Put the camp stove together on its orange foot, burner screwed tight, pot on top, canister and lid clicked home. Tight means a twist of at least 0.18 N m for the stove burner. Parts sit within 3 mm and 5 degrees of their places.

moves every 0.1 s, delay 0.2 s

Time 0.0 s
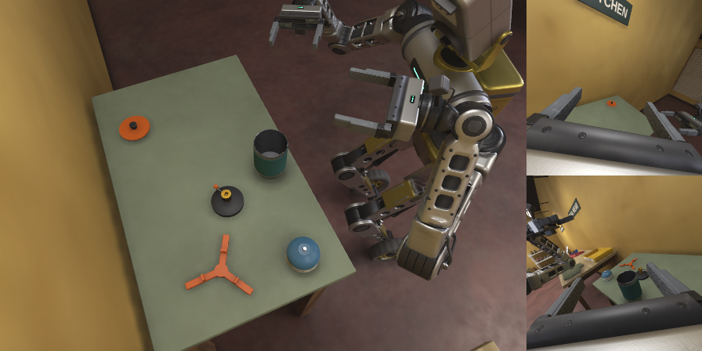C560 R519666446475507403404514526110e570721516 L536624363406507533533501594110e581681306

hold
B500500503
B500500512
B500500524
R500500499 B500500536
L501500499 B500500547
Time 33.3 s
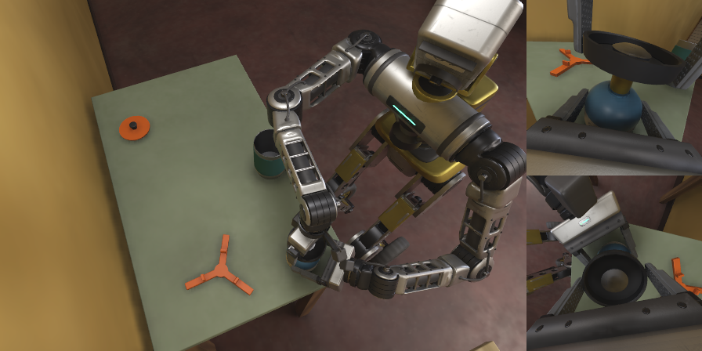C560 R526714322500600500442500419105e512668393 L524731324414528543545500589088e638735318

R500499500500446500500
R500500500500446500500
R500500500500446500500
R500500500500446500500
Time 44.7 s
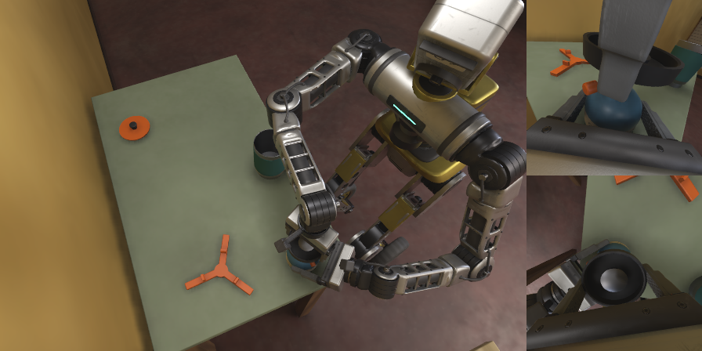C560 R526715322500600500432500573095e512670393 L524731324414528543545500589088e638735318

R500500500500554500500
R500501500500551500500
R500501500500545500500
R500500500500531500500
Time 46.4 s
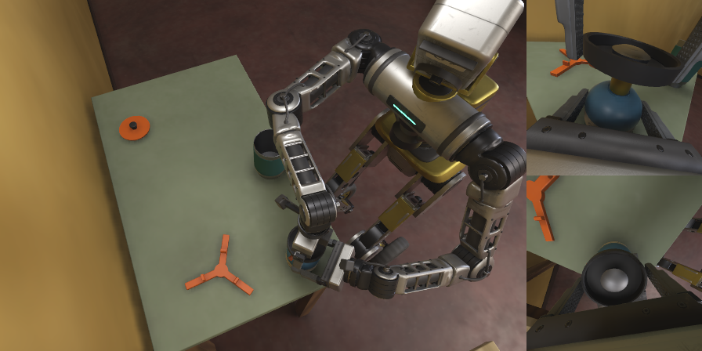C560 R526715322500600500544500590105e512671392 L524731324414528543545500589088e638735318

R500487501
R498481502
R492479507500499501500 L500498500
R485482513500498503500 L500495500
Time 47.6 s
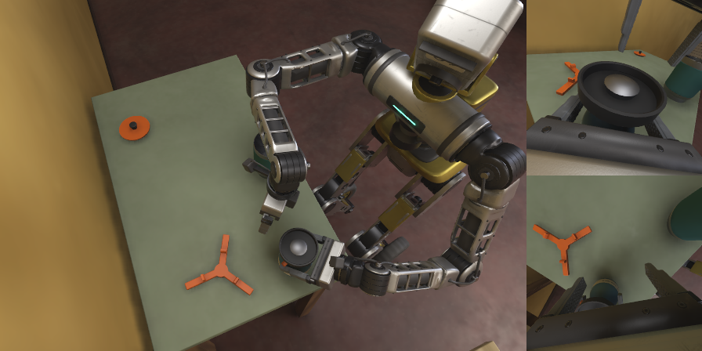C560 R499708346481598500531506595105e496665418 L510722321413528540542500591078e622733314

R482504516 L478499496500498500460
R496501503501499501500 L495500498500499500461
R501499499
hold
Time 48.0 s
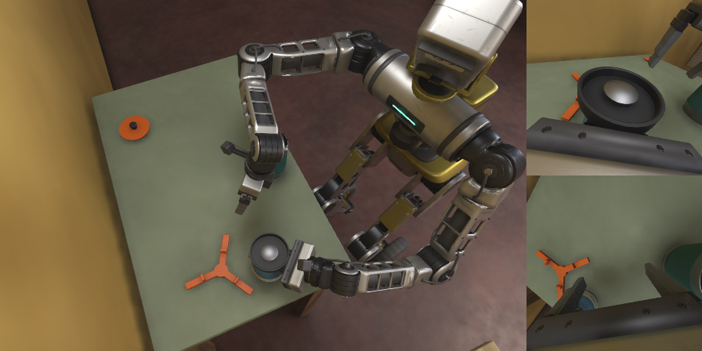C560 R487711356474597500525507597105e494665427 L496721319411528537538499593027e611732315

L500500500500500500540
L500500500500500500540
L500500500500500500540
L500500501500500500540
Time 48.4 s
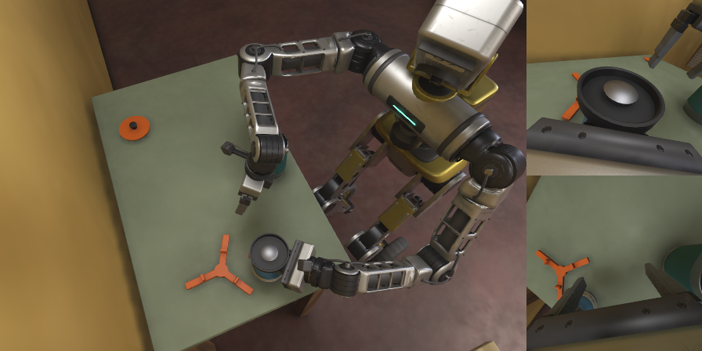C560 R487711356474596501524506597105e494665427 L497721319411527536538499593042e611732315

L500500500500500500531
hold
hold
hold
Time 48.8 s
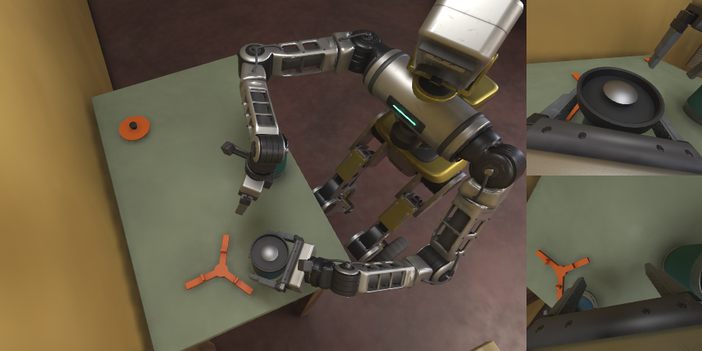C560 R487711356474596501524506597105e494665427 L497721319411527536538499593110e611732315

hold
L501500500
L502500499
L505501498
L509503497
L509509497
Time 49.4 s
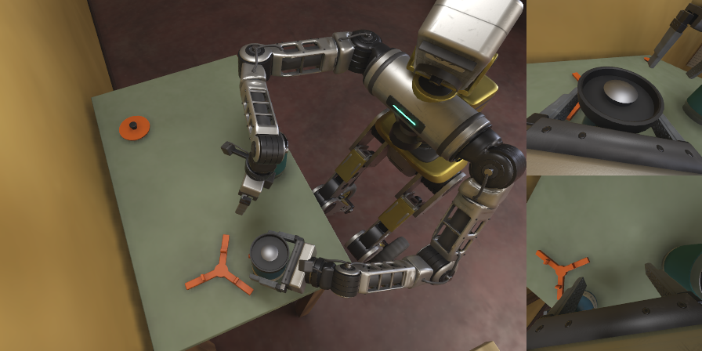C560 R487711356474596501524506597105e494665427 L497721318411527536538499593110e612732315

L505517498
L502520499499500500500
L501518500
L501512500
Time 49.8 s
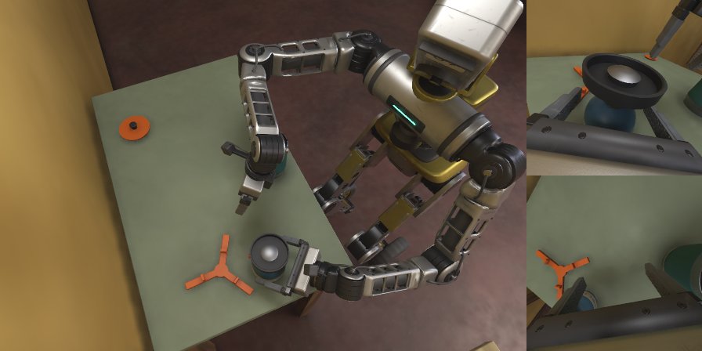C560 R487711356474596501524506597105e494665427 L501728317411528536538500593110e616733316

L500507500
L500503500
hold
hold
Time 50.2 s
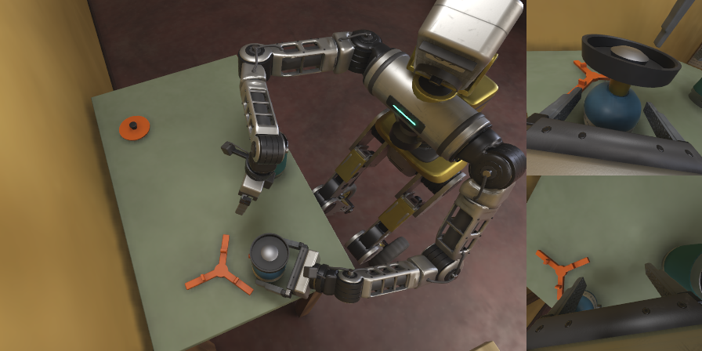C560 R487711356474596501524506597105e494665427 L501731317411528536538500593110e617734317

L500500500500500500460
L500500500500500500460
L500500500500500500460
L500500501500500500490
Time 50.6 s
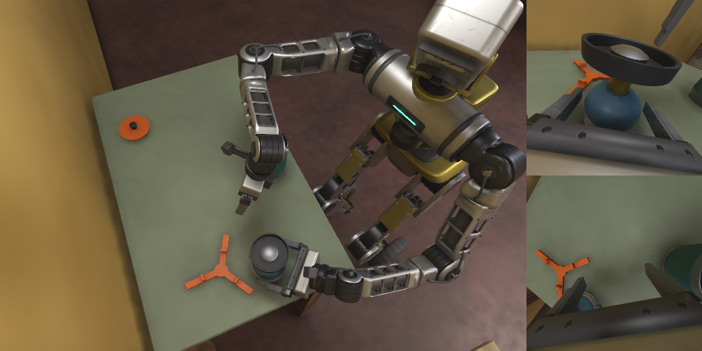C560 R487711356474596501524506597105e494665427 L501731317411528536538500593092e617734317

L500500501500500500490
L500500501500500500490
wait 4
R497501502500499501460 L500498500
R493501506500499501460 L499495500
R484503514500498503474 L498488499
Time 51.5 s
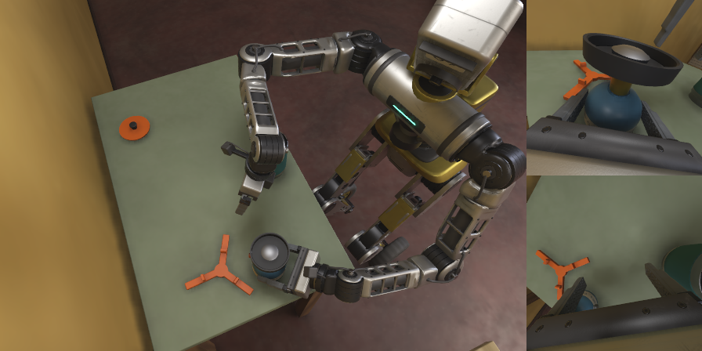C560 R487711356474596501524506597105e494665427 L501731318411527536538500593088e617734317

R475505522500496505500 L495482499
R467506529501495507500 L487481498500499500500
R462507534501495508500 L476482497500498500500
R459508536501494508500 L465486496500497501500
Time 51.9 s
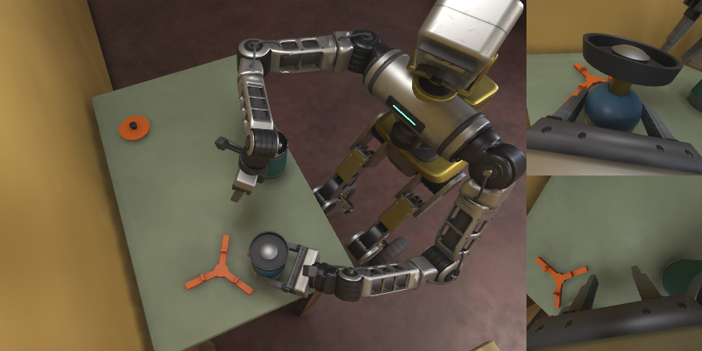C560 R481712362469595499520507598060e492666434 L500727317411528536538500593088e615733316

R458508536501494508500 L458490495500496501500
R458508536501494508500 L456494494500496500500e460485507
R459507536501494509500 L457495495500496500500
R459507536501494509500 L466499496500496501500
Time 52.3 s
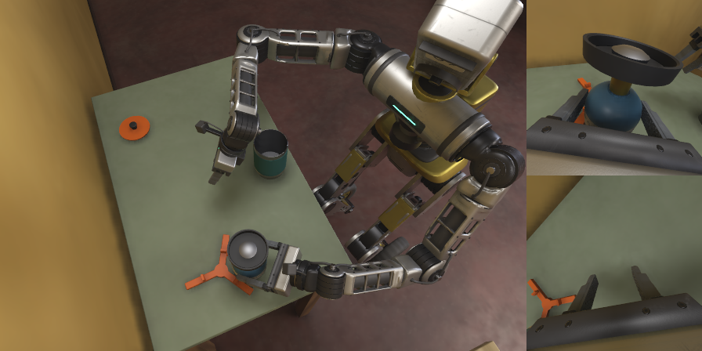C560 R463715377458591498511507599060e492668450 L485721316410528533534500594088e602728315

R459507535501494508500 L476503497
R459507536501494508500e508502528 L487505498
R459507536500494509500e509501526 L495504499500499500500
R459506535500494509500 L499502499
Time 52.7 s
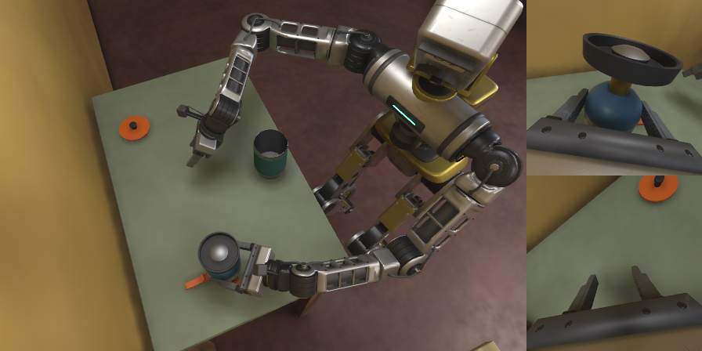C560 R445719393447585495501507600060e495670465 L470721314408527528529500596088e589722318

R459507535501494509500
R459507536501494509500
R459507536501494508500
R459507536501495508500
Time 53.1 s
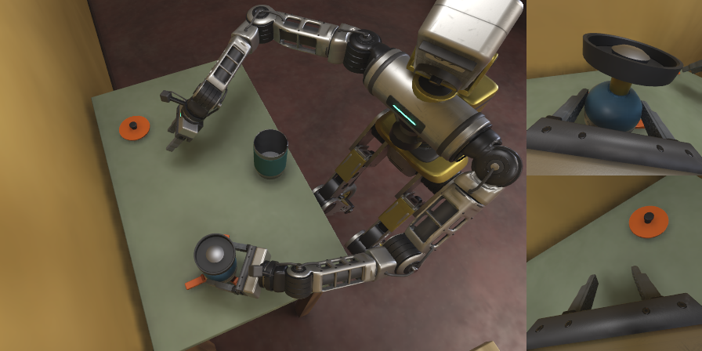C560 R424723410436576490489504599060e499672477 L469723313408527528529500596088e587721318

R461506534500495509500 L500500500
R466505530500495508500
R472504524500496506500
R482503514500497504500
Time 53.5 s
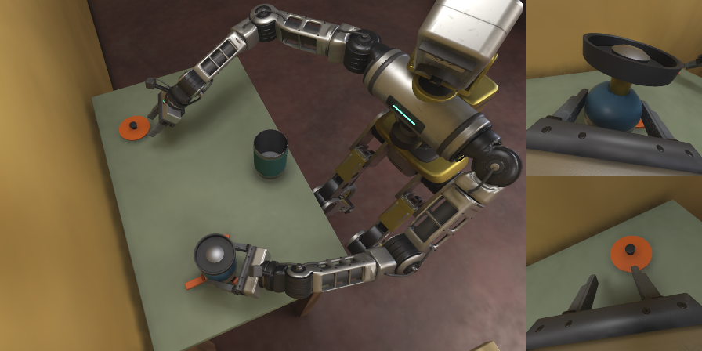C560 R408725424429569485481502598060e501674479 L469723313408527528529500596088e587721318

R491502507e498498497
R497500503500500501500
hold
hold
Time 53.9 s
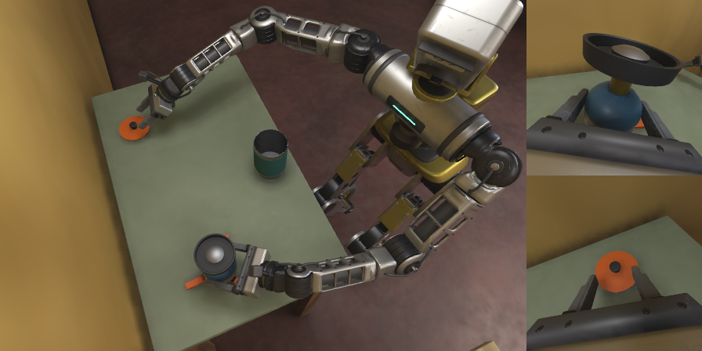C560 R399727432426565482477500597060e500675478 L469723313408528528529500596088e587721319

R500500500
hold
L501501500
L501504500
L500508500
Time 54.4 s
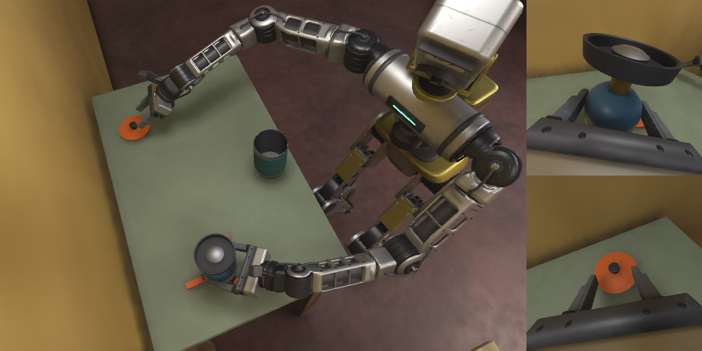C560 R399727432425564482477500597060e500675478 L469723314408527528529500596088e587721318

L500511500
L500512500
L500512500500500499500
L500513500500500498500
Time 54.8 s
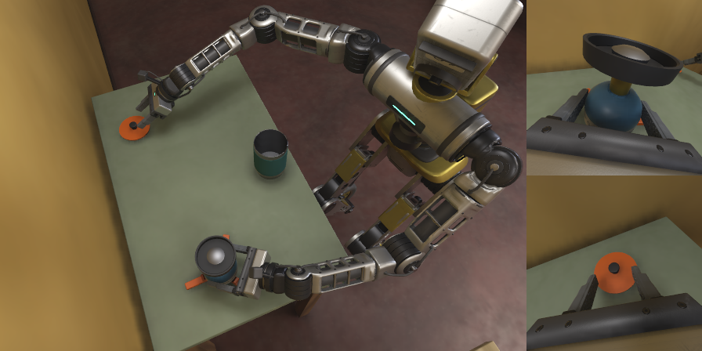C560 R399727432425564482477500597060e500675478 L469728313408527528529500596088e588722319

L501516500499500497500
L501521500499500496500
L501525500499500495500
L501526500
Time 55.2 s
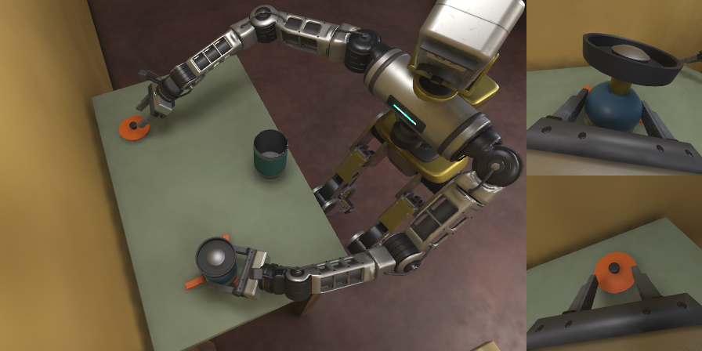C560 R400726432425564482477500597060e500675478 L469729313408527527528500596088e588722320

hold
L501523500
L501520500
L500512500499500497500
L500503500500500499500
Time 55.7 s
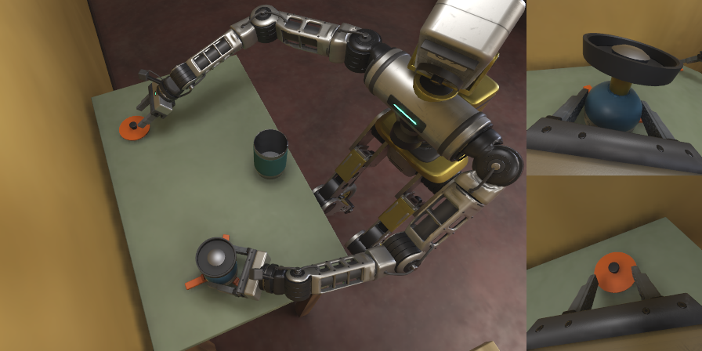C560 R400726432425564482477500597060e500675478 L469729313408527527528500596088e588722320

L500496500
L500490500500500500500
L500487500
L500490500
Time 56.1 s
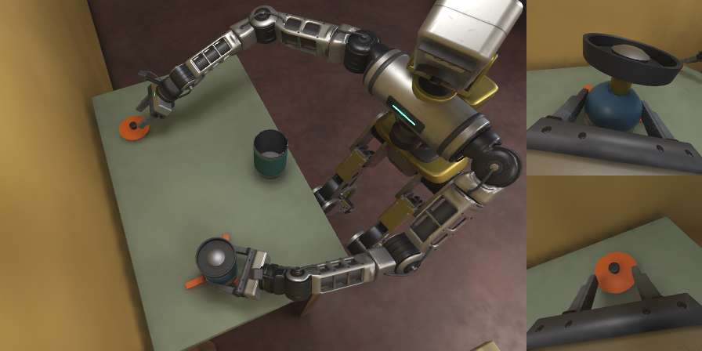C560 R399727432426564482477500597060e500675478 L469729313408528527528500596088e588722319

hold
hold
hold
R498502500 L501500500
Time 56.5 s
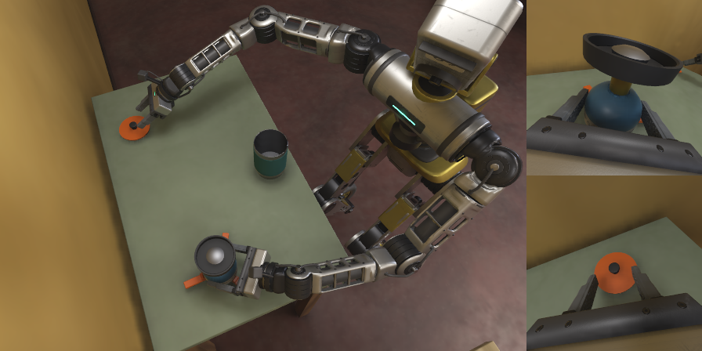C560 R399727432425564482477500597060e500675478 L469725313408528527528500596088e588721318

R496504499 L501502500
R491509497 L500505500
R486513495 L500507501
R485514496 L500507501
R487512497 L500505500500500500521
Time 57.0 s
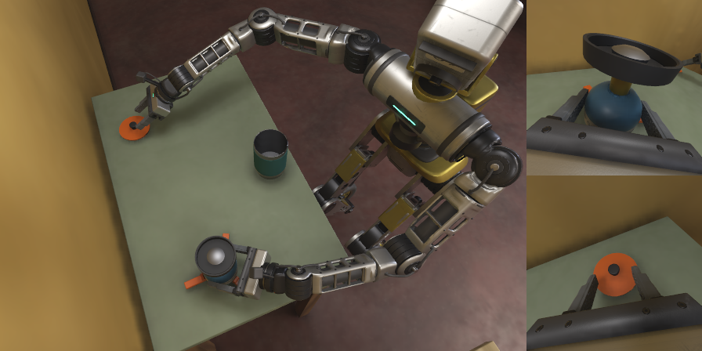C560 R396729431426564482477500597060e498677473 L469727313408527527528500596088e588722319

R492507498 L500502500
R496504499 Le499501504
hold
hold
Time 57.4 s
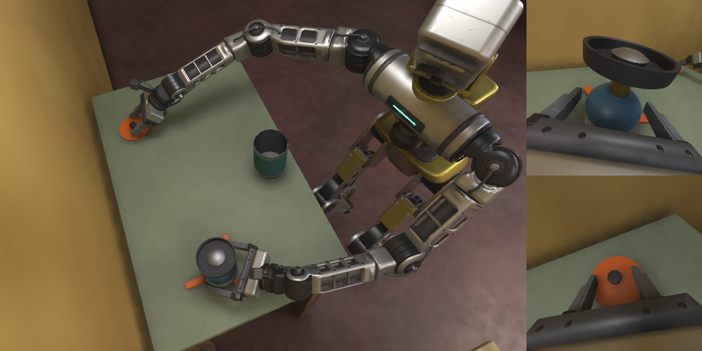C560 R392734430426564482477500597060e496679467 L469728313408527527528500596109e588722320

hold
R500500500500500500460
R500500500500500500460
R500500500500500500460
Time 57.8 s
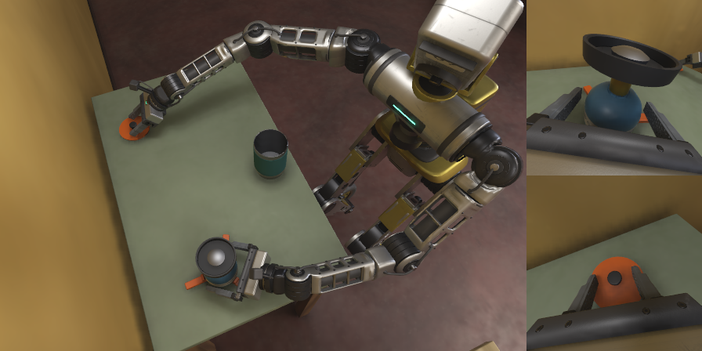C560 R391734430425564482477500597060e496679467 L469729313408527527528500596109e588722320

R500500500500500500473
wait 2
L501500500
L503500499
L508498498
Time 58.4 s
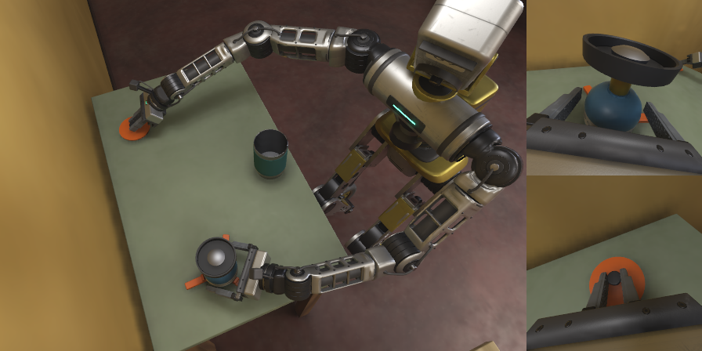C560 R391734430425564482477500597022e496679467 L469729313408527527528500596109e588722320

L514495496
L522493493
L530491490500500499500
L535488488500499497500
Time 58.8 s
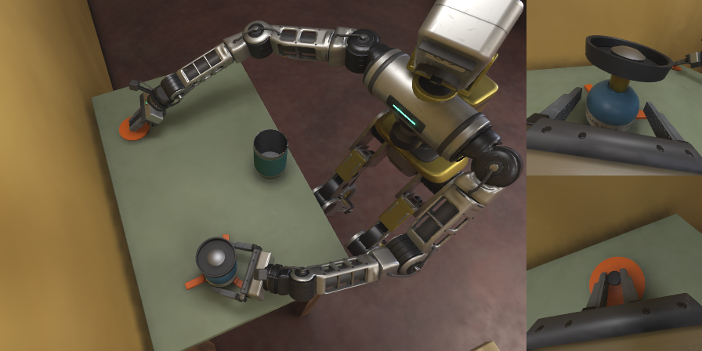C560 R391734430425564482477500597022e496679467 L474727312408527527528500596109e594725318

L538484486499497493500
L540481484498496490500e526500482
L543479482498495488500e523495480
L545478481498494486500e521490477
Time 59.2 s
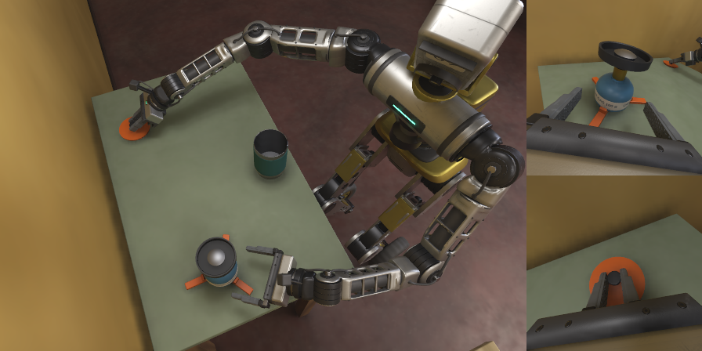C560 R391734430425564482477500597022e496679467 L489721306409534524525499597109e606727311

L545477480498493485500
L545476480498493485500
L546476479498493485500
L546477480498493485500
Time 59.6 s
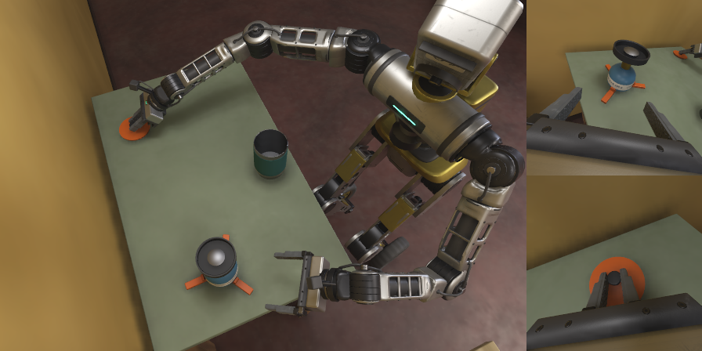C560 R391734430425564482477500597022e496679467 L509711298416553514515498599109e615721300

L544476481498494485500
L539479483498495486500
L531484486499496489500e505483488
L521489491500497493500
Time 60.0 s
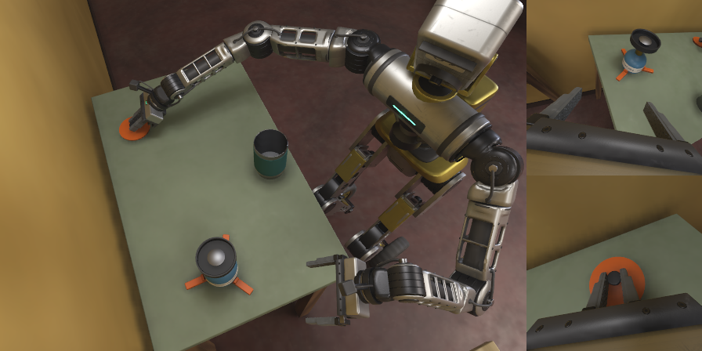C560 R391734430425564482477500597022e496680467 L527702291427569505506499600109e620713293

R500500500 L510494496
hold
hold
L500500500
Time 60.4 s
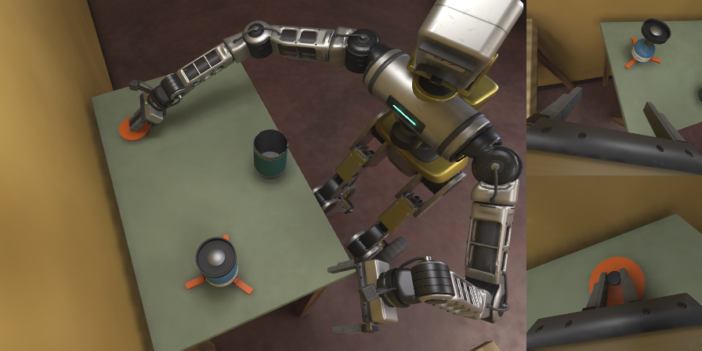C560 R391734430425564482477500597022e496679467 L537697287435576501501499600109e622708289

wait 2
R500498500
R500495500
R502489500500499500500
R505483500500498500500
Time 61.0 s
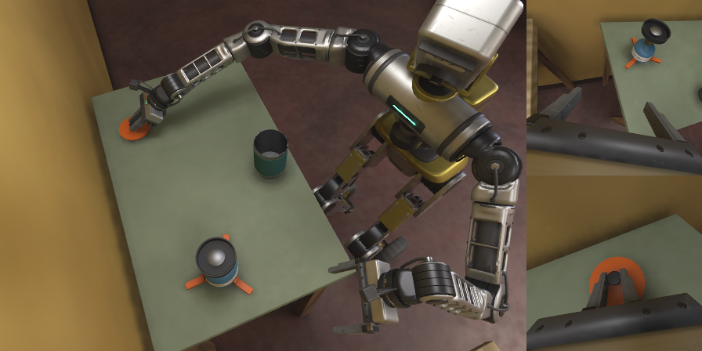C560 R391733430425564482477500597022e496679468 L537697287435576501501499600109e622708289

R514480499500495500500
R524479497500492500500
R536481497500488500500
R544483495500485500500
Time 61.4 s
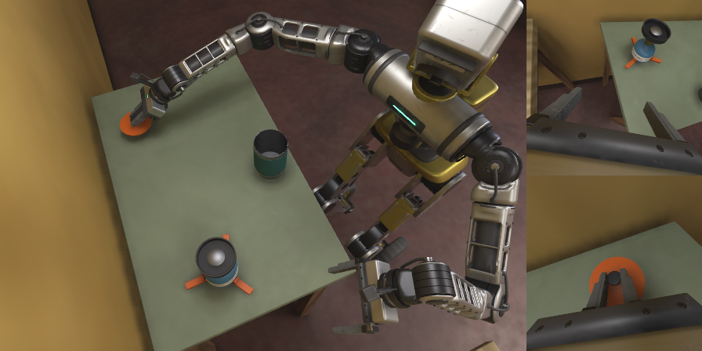C560 R397725429427564477470500595022e499675476 L537697287435576501501499600109e622708289

R548485495500484499500
R549485495500483499500
R550485495500483500500
R551485495500483500500
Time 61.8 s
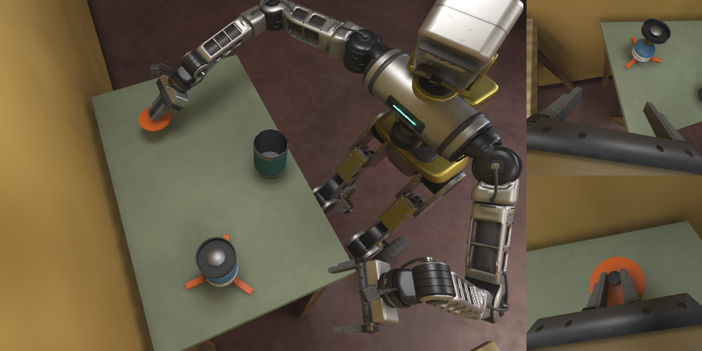C560 R415719428433564463452500588022e507672489 L537697287435576501501499600109e622708289

R551485495500483499500
R551485495499483499500
R551485495499483500500
R551485495500483500500
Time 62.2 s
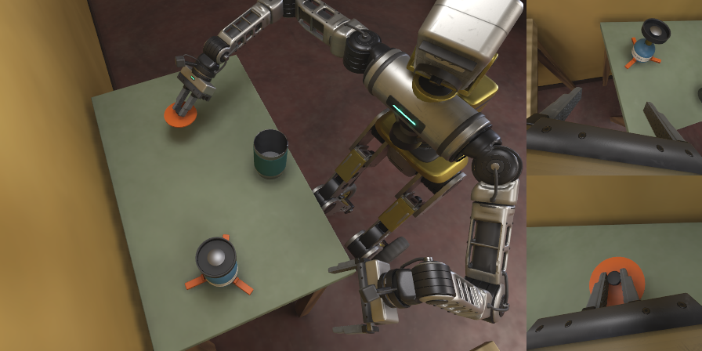C560 R437712426444564448432500573022e519670502 L537697287435576501501499600109e622708289

R550485494500483499500e525501516
R550485493500483499500e522503513
R548486487500482499500e516503508
R546488480500482500500e509502504
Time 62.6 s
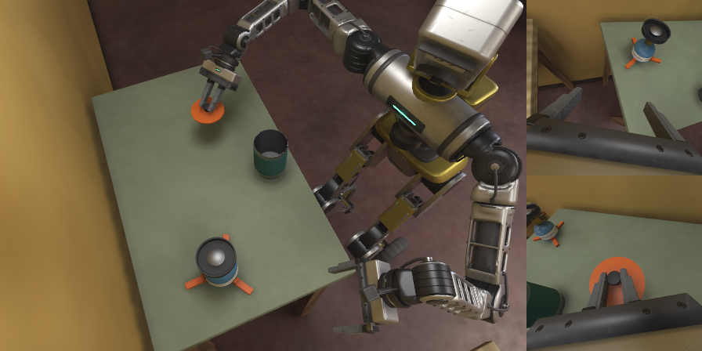C560 R462704423461564434414500551022e534670511 L537697287435576501501499600109e621708289

R543490473500483500500e500502498
R541490468500483499500
R540490465500483499500
R539491465500483500500
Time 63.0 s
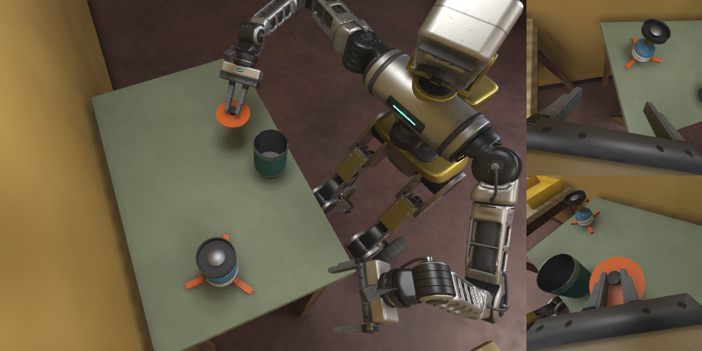C560 R479700414476565427405499531022e536671512 L537697287435576501501499600109e621708289

R538491466499484500500
R537493468499485500500
R530497474500488500500
R522501481500491499500
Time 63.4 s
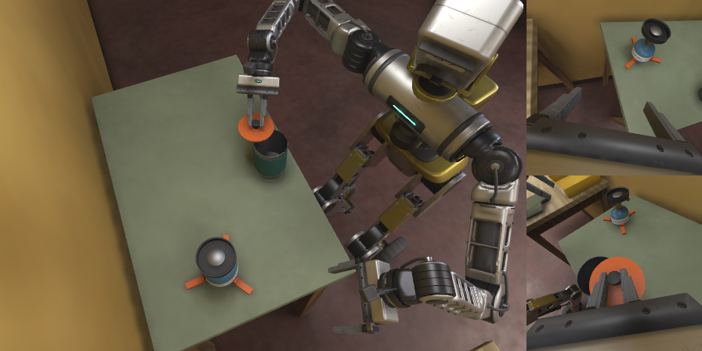C560 R496696399495564424400500506022e528670508 L537697287435576501501499600109e622708289

R512503489500494500500
R505505496
R501504499
hold
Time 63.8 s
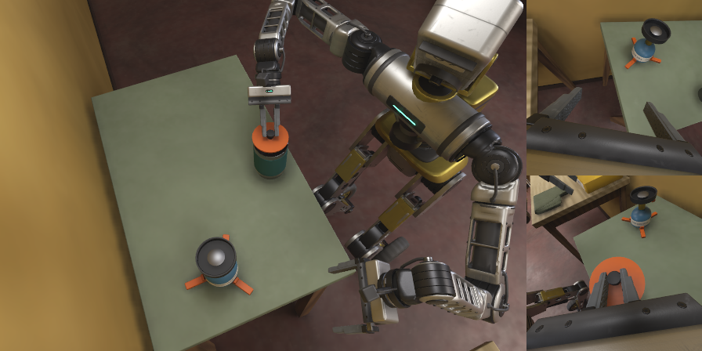C560 R504697392504565424400500494022e521669503 L537697287435576501501499600109e622708289

hold
hold
R500502500
R500504500499500499500
R500508500
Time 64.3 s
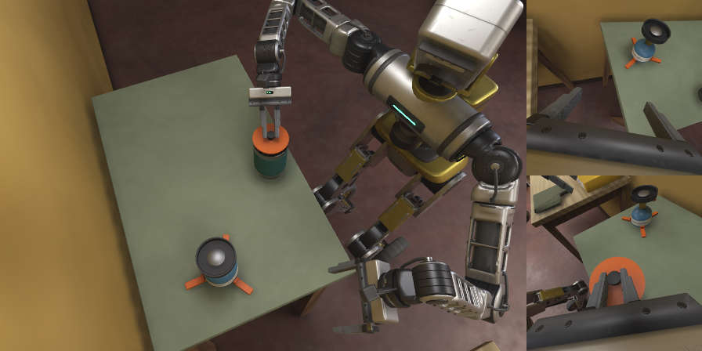C560 R505697392504565424400500494022e521669503 L537697287435576501501499600109e622708289

R500511500
R500512500501500500500
R500513501502500500500
R500516501503500500500
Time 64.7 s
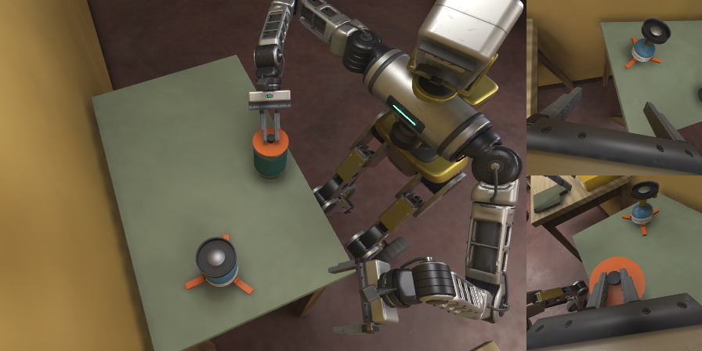C560 R505701392505564423400501494022e521669503 L537697287435576501501499600109e622708289

R500521501505500500500
R500524500
R500525501506500498500
R500524501
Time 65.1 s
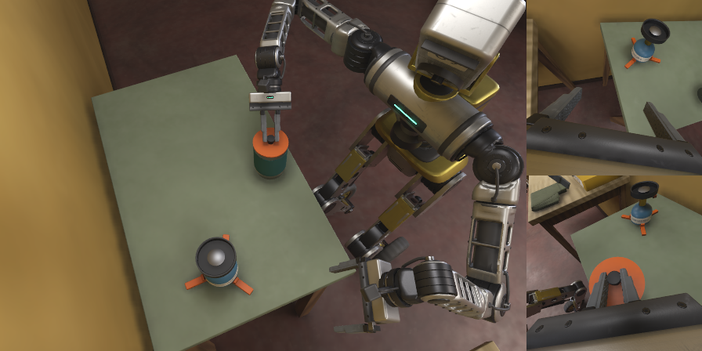C560 R505702392503564423400498494023e521669504 L537697287435576501501499600109e622708289

R500523501
R500518501505500498500
R500512501504499498500
R500504500503499498500
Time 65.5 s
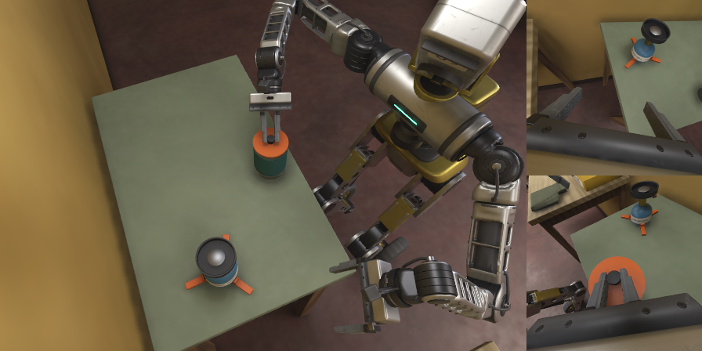C560 R505702392503563423400498494022e521669504 L537697287435576501501499600109e622708289

R500496500501500498500
R500490500
R500486500
R500490500
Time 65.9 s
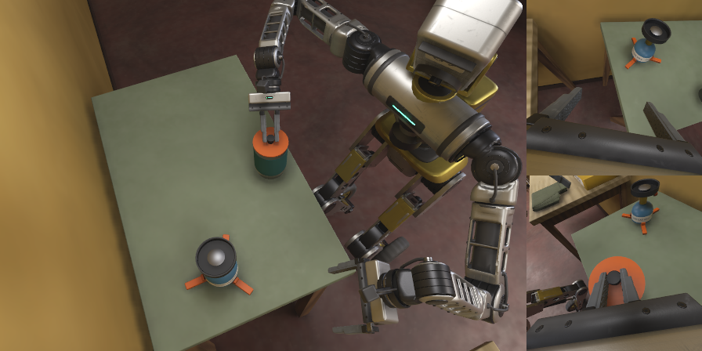C560 R504702392505564423400501494022e521670503 L536697286435576501501499600109e622708289

hold
R500498500
hold
hold
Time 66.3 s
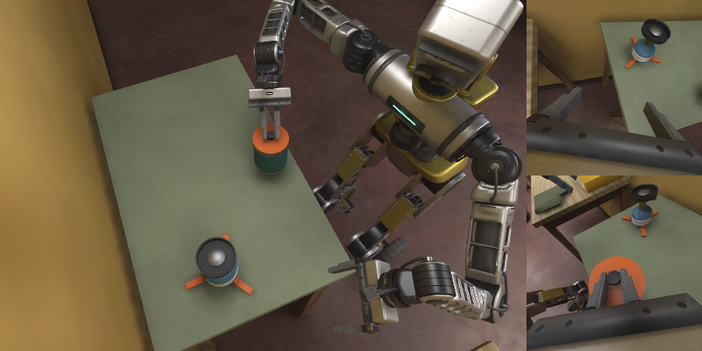C560 R505698392505564423400500494022e521669503 L537697287435576501501499600109e621708289

hold
R500501500 L499501503
R500503500 L498501509500501500500
R500506500 L495502521500504501500
R500508500 L493503533500506502500
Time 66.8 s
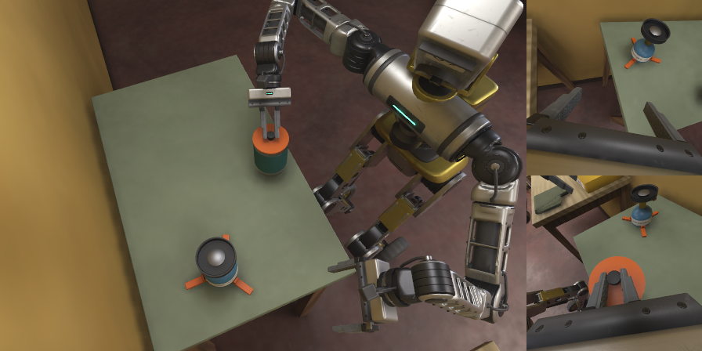C560 R504698392505564423400500494022e521669503 L536697288435576501501499600109e621708289

R500508501 L490504544500508502500
R500507501 L488504551501509502500e482511511
R500504500 L487504555501510503500e479512513
R500502499500500500538 L487505555501510503500e480511514
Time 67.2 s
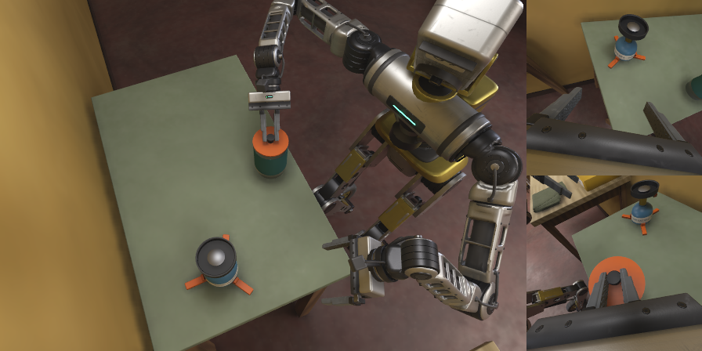C560 R504702392505564423400500494022e521669503 L533699303434575508511500599109e618710291

L488505555501510503500e479510515
R500501500 L488505555501510503500e477509516
L488505555501510503500e476508518
L487504555501510503500
